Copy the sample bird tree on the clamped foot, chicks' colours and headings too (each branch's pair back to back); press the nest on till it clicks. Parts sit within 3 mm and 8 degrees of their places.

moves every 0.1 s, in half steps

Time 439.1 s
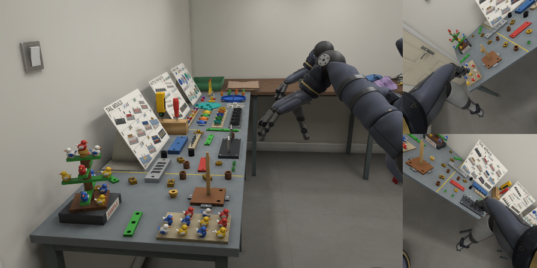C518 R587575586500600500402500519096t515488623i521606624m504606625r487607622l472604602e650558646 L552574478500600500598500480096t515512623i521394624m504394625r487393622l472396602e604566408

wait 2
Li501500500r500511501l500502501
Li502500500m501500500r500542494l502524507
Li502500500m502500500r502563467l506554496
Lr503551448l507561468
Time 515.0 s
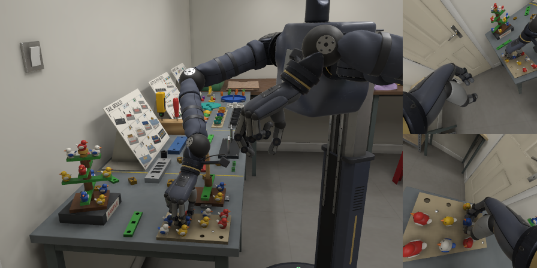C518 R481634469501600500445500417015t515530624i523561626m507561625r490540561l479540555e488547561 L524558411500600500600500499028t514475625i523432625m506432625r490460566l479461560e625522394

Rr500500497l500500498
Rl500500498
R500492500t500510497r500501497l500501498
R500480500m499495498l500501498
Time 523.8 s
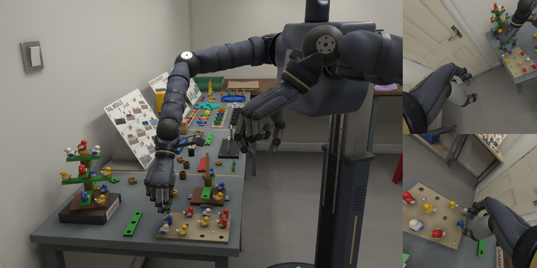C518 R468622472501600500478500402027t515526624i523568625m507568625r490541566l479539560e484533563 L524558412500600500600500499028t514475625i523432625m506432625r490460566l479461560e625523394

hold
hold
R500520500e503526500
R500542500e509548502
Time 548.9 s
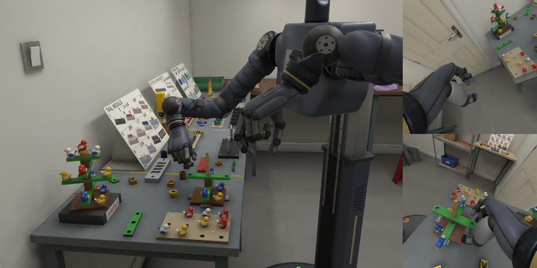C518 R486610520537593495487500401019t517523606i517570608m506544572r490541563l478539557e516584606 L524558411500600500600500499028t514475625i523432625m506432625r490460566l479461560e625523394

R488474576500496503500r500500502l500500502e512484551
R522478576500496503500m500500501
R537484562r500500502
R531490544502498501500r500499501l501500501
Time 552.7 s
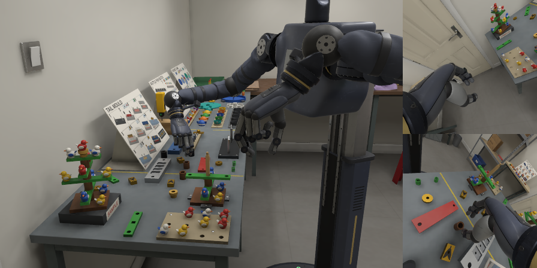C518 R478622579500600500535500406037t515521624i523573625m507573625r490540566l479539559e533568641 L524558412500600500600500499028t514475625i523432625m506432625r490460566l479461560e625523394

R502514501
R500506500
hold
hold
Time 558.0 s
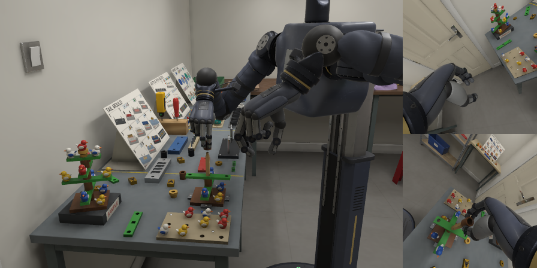C518 R499590513498600497484497401019t516528624i523563625m506563625r490543556l478542551e516585604 L524558412500600500600500499028t514475625i523432625m506432625r490460566l479461560e625523394

hold
R499504502501500498500
R499508502501500496500
R499516502501500496500
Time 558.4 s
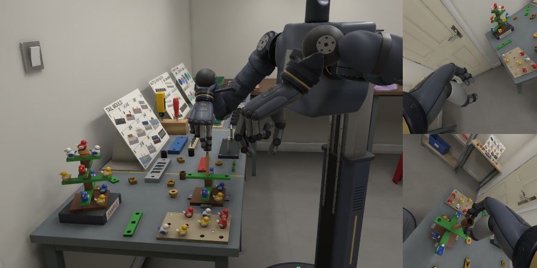C518 R499591513500600498484498401019t516529624i523563625m506563625r490543556l478542551e516585604 L524558411500600500600500499028t514475625i523432625m506432625r490460566l479461560e625523394

R499524502
R500526500
R500524500
R500526500
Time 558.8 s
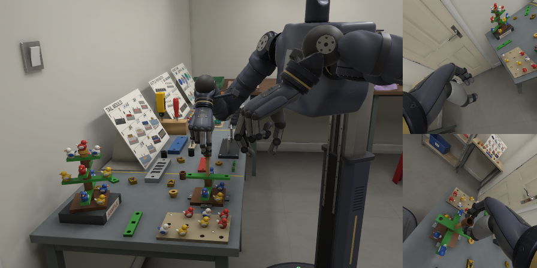C518 R499597513501600498484498401019t516528624i523563625m506563625r490543556l478542551e518587605 L524558411500600500600500499028t514475625i523432625m506432625r490460566l479461560e625523394

R500532500
R500548500
R502562501t499508499l500500499
R502556501t499508498e532516508
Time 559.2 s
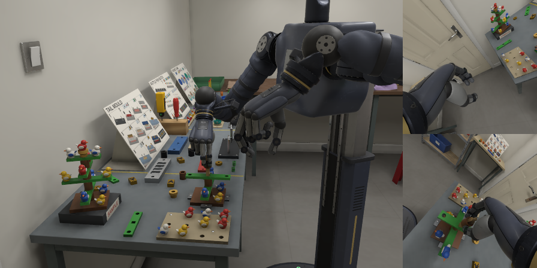C518 R499608513501600498484499401019t515529624i523563625m506563625r490543556l478542551e523589608 L524558412500600500600500499028t514475625i523432625m506432625r490460566l479461560e625523394

R500542500
R500528500t500508498m500495499
R500520500i500495499
R500510500t501509498
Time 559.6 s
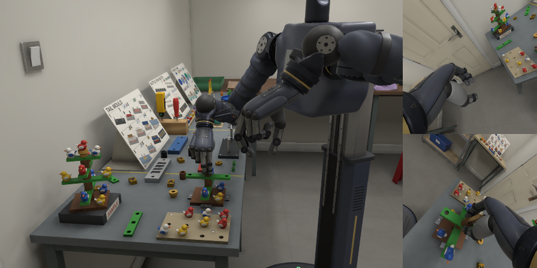C518 R499614513501600498484498401019t515529624i524563625m507563626r490543556l478542551e527591608 L524558411500600500600500499028t514475625i523432625m506432625r490460566l479461560e625523394

Rm499495498
hold
hold
Rt500505499i499498499m500497499
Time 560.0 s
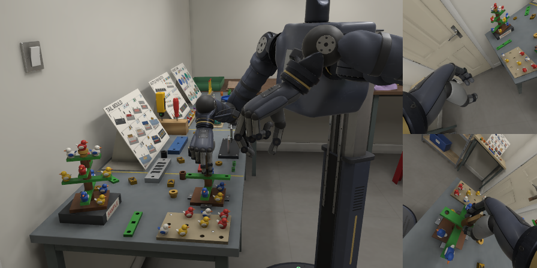C518 R499614513501600498484498401019t515529624i524562625m506562625r490543556l478542551e527591608 L524558411500600500600500499028t514475625i523432625m506432625r490460566l479461560e625523394

Rt499500500i500501500m501500500
Rt500498500i500502500m501502500
Rt500497500i500503500m500503500
Rt500496500i500504500m500504500
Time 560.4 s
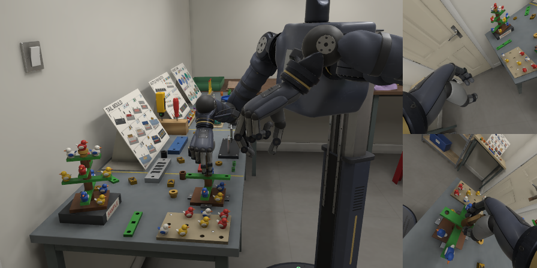C518 R499614513501600498484498401024t515526624i524565625m506565626r490543556l478542551e527591608 L524558412500600500600500499028t514475625i523432625m506432625r490460566l479461560e625523394

Rt500493500i500509500m500509500r500499502l500499501
Rt500495500i500507500r500500504l501498505
Rm500505500r500499503l500499504
Rr500498506l501498504
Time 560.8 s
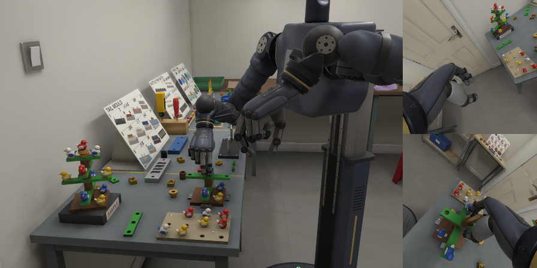C518 R499614513501600498484498401037t515521624i524573625m506573626r490542560l478540555e527591608 L524558412500600500600500499028t514475625i523432625m506432625r490460566l479461560e625523394

Rl501499504
R500492500r500500503 L498506506500504500500t501499500i500501500
R500476500r500500502l500501503 L492518516500510500500
R499458502500502500500r500500502l500500502 L484532531500520500500
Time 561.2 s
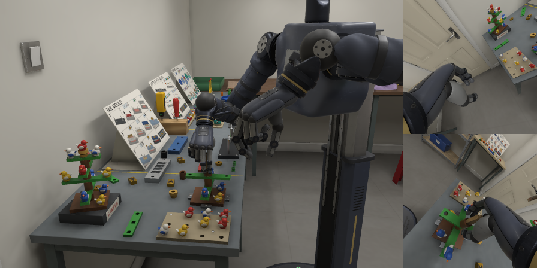C518 R499610513501600498483498401037t515520624i524573625m506573626r490541564l479539559e526590608 L523560414500600500600500494027t515474625i523432625m506432625r490460566l479461560e624523393

R499444502500506500500 L477544543500528500500
R496428507501512498500 L473550548500534500500
R493412518501516498500r500500501 L473550548500536500500
R487408531500520500500 L477550546500536500500
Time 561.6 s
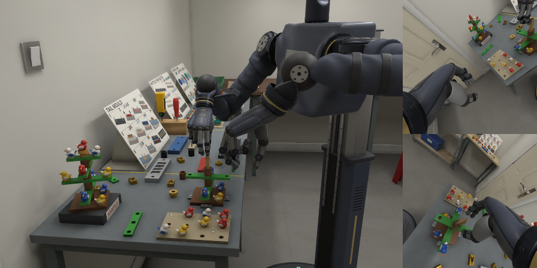C518 R498594516501600498474498403037t515520624i524573625m506573626r490541566l479539560e520587606 L517571424501600500595499469027t515474625i523433625m506432625r490460566l479461560e616523391

R482414547502522501500 L477548546502536501500
R477424562503522500500 L478546545502536501500
R470434574501522498500 L477544543500536500500
R466444581500522500500e497470547 L477544543500536500500
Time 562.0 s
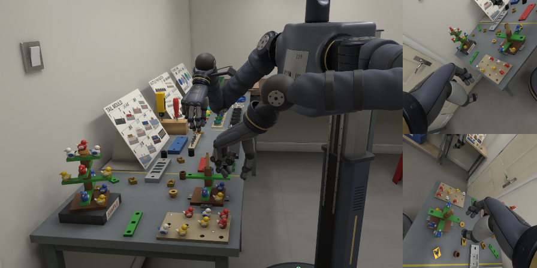C518 R492578530500600499458499409037t515520624i524573625m506573626r490541566l479539560e515581612 L512581433501600500583499445027t515474625i523433625m506432625r490460566l479461560e606524389

R465452586500524500500e508472553 L478544542500536500500
R467458587501524498500e512470557 L478542542502536501500
R465460588503522500500e514466558 L481544541502536501500
R465460588503522500500e516466555 L479544540500536500500
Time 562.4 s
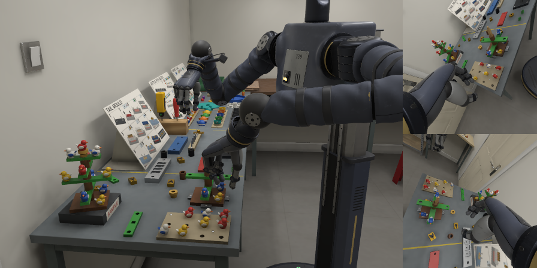C518 R485569549500600499443499418037t515520624i524573625m506573626r490541566l479539560e517574624 L508591442501600500565500424027t515474625i523433625m506432625r490460566l479461560e593528389

R465460588503522500500e519452568 L478542542500536500500
R465462586501520498500e524440572 L478544542500536500500
R466462581500518500500 L478546542499536502500
R474468569502516501500 L477546543499536502500
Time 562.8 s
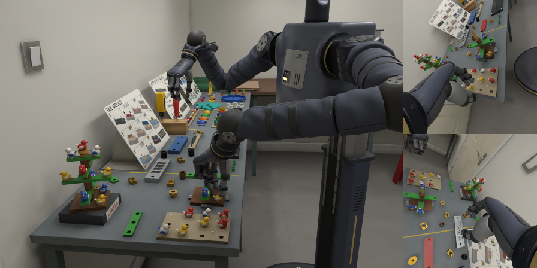C518 R477560566500600499432499427037t515520624i524573625m506573626r490541566l479539560e522564637 L503600451500600499542499409027t515474625i523433625m506432625r490460566l479461560e579533391

R482476550502510501500 L477546543500536500500
R487486528501506498500 L477550543500536500500
R493494512 L477552543502536501500
L477554543500536500500
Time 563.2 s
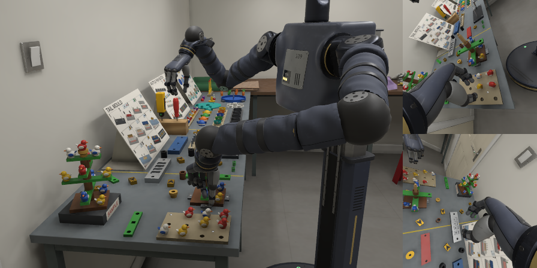C518 R475558572500600500429500430037t515520624i524573625m506573626r490541566l479539560e524561640 L498611461500600500517500401027t515474625i523433625m506432625r490460566l479461560e565540397

L477556543500534500500
L482552534500526500500
L491544521500516500500e468522526
L496530507499508502500
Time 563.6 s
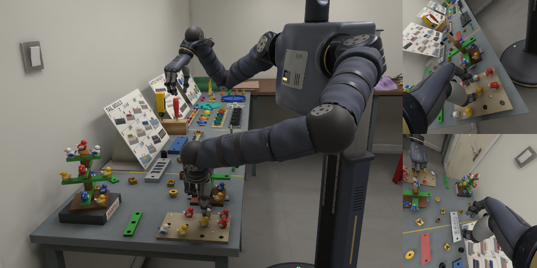C518 R475558572500600500429500430037t515520624i524573625m506573626r490541566l479539560e524561640 L494622467501600500499500400027t515474625i523433625m506432625r490460566l479461560e555547405

L499512502
hold
hold
hold
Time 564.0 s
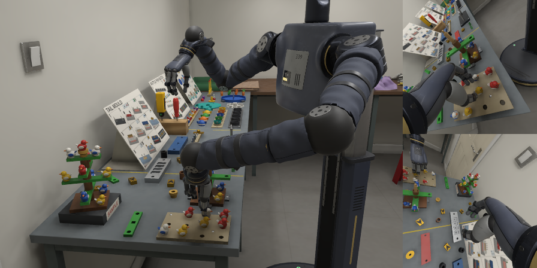C518 R475558572500600500429500430037t515520624i524573625m506573626r490541566l479539560e524561640 L494622467500600499499499400027t515474625i523433625m506432625r490460566l479461560e554548405

L499522502500498500500
L499542502
L499548502501498498500
L498538499
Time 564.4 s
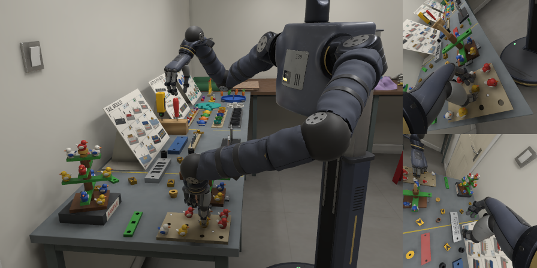C518 R475558572500600500429500430037t515520624i524573625m506573626r490541566l479539560e524561640 L494630467501600500500500400027t515474625i523433625m506432625r490460566l479461560e553551407

L500528500
L500518500
hold
L500502500
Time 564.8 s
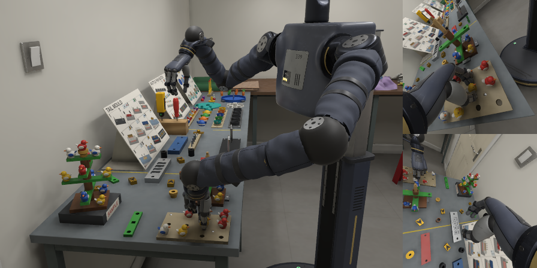C518 R475558572500600500429500430037t515520624i524573625m506573626r490541566l479539560e524561640 L494634467501600500500500400027t515474625i523433625m506432625r490460566l479461560e553554409

L500500500t500495500i500503500m500504500
Lt500494500i500504500m500505500
Lt500494500i500504500m500505500
Lt500495500i500504500m500505500
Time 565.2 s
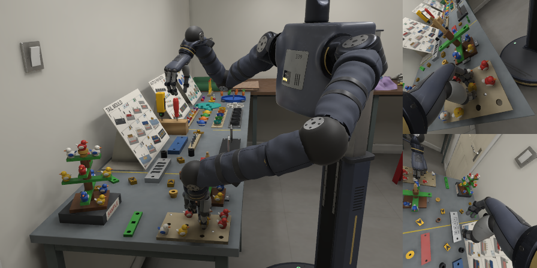C518 R475558572500600500429500430037t515520624i524573625m506573626r490541566l479539560e524561640 L494634467501600500500500400018t515469625i523436625m506437626r490460566l479461560e553554409

Lt500500499i500504500m500505500
Lt500497499i501500500m500501499
Lt500492497i500501499m500502498r500500499l500500499
Lt501486497i499502499m500503498r500500497l500500497
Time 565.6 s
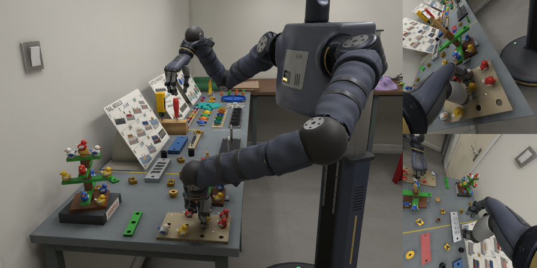C518 R475558572500600500429500430037t515520624i524573625m506573626r490541566l479539560e524561640 L494634467501600500500500400016t515468624i524437625m506438625r490460565l479461559e553554409

Lt501486496i499505498m500505498
Lt501488497r500500497l501500497
Lm500506498r500500497l501499498
Ll501499498
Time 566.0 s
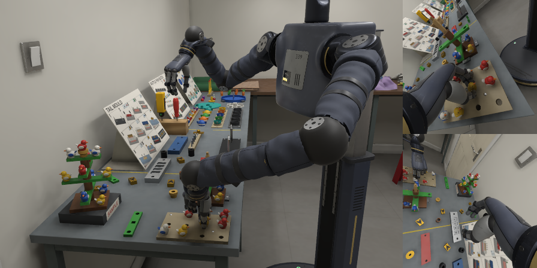C518 R475558572500600500429500430037t515520624i524573625m506573626r490541566l479539560e524561640 L494634467501600500500500400015t515467624i524437625m507438625r490460561l479460556e553554409

Lr500500497l500500498
L502498501
L502488501r500499497l500500498
L502474501e499480492
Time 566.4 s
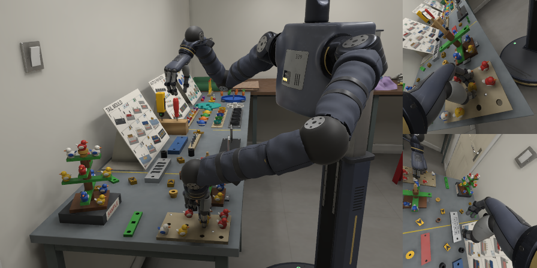C518 R475558572500600500429500430037t515520624i524573625m506573626r490541566l479539560e524561640 L494632467500600500500500400015t515467624i524437625m507438625r490460558l479460553e553554408

L500456503502502501500
L502442507r499499498l500499498
L510428522501504498500
L519422539501508498500
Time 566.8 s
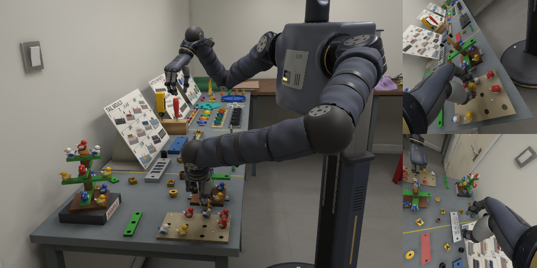C518 R475558572500600500429500430037t515520624i524573625m506573626r490541566l479539560e524561640 L495619471500600501498501400015t515467624i524437625m507438625r490459556l478459551e554548405

L530432561501508498500r500498499l500499499
L537448578501508498500e479476506
L539460587501510498500e473484514
L542466590501510498500e468488520
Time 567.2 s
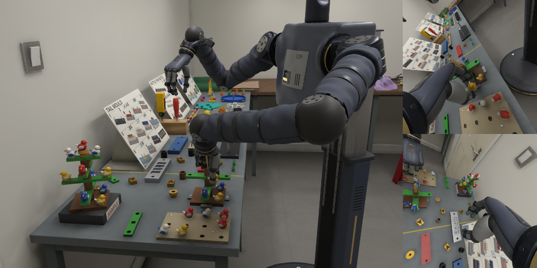C518 R475558572500600500429500430037t515520624i524573625m506573626r490541566l479539560e524561640 L503608488501600501491501400015t515467624i524437625m507438625r490457556l478458551e550543406

L544472591503508497500e465494526
L542480590503508497500e462496530
L540498583501506498500
L533516572503506500500
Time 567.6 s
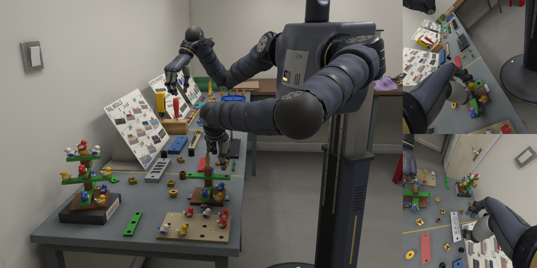C518 R475558572500600500429500430037t515520624i524573625m506573626r490541566l479539560e524561640 L512606506502600502486502401015t515467624i524437625m507438625r490457556l478458550e542542413

L521530544
L507534516
R501500498 L502524501500500500500
hold
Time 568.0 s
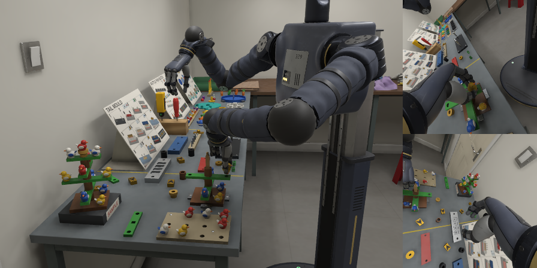C518 R475558572500600500429500430037t515520624i524573625m506573626r490541566l479539560e524561640 L514611510503600503484503401015t515467624i524437625m507438625r490457556l478458550e540546416

hold
hold
L500504500
L500508497
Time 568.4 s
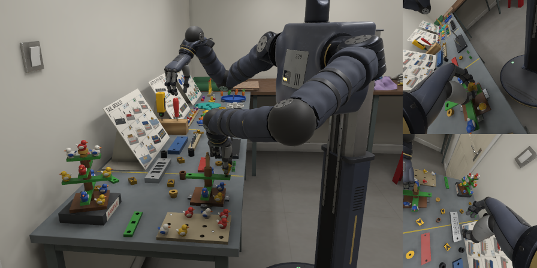C518 R475558572500600500429500430037t515520624i524573625m506573626r490541566l479539560e524561640 L514612510503600503484503401015t515467624i524437625m507438625r490457556l478458550e540547416

L498508499
L497506500
L497506503
hold
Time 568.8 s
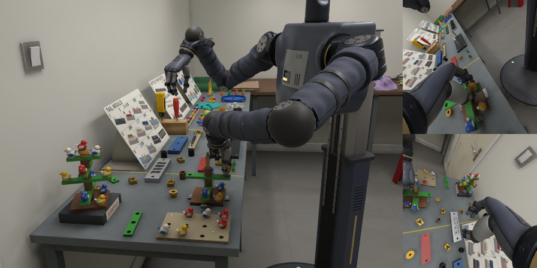C518 R475558572500600500429500430037t515520624i524573625m506573626r490541566l479539560e524561640 L513613510503600503484503401015t515467624i524437625m507438625r490457556l478458550e540548417

L500504500t502489497m499506497
L500504500
hold
hold
